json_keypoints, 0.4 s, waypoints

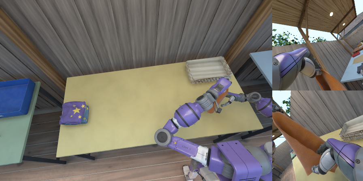R 449 -26 952, -43 87 -26, 90 44 0, 36, tips 15 22 125, 21 73 126, 4 73 125, -12 73 122. L 477 22 1181, 47 -67 -57, -33 47 -82, 0, tips 16 -39 125, 21 -50 126, 4 -53 126, -12 -47 121. Base. Camera 78 571 1943, 49 -1 -87, -12 -99 -6
{"right": {"points": [500.0, -130.1, 982.8, 423.5, -38.4, 952.2, 473.9, -13.5, 952.2], "thumb": [15.0, 21.6, 124.6], "index": [21.1, 72.8, 125.7], "middle": [3.8, 72.7, 125.1], "ring": [-12.4, 73.2, 122.1]}, "left": {"points": [419.8, 102.5, 1250.0, 473.3, 26.8, 1173.1, 479.9, 17.5, 1189.5], "thumb": [16.0, -38.7, 125.1], "index": [20.8, -50.2, 125.6], "middle": [3.6, -53.1, 125.8], "ring": [-12.4, -46.5, 121.2]}, "base": [0.0, 0.0, 0.000]}

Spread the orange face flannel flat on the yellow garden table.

{"right": {"points": [499.9, -130.1, 982.8, 423.6, -38.4, 952.2, 473.7, -13.7, 952.2], "thumb": [15.2, 21.3, 124.6], "index": [21.1, 72.8, 124.8], "ring": [-12.4, 73.0, 122.0]}, "left": {"points": [419.8, 102.6, 1250.0, 473.3, 26.9, 1173.2, 479.9, 17.5, 1189.6], "thumb": [19.6, -75.0, 106.4], "index": [18.9, -28.6, 115.0], "middle": [4.8, -42.3, 120.3], "ring": [-12.4, -46.4, 121.1]}, "base": [0.0, 0.1, 0.000]}
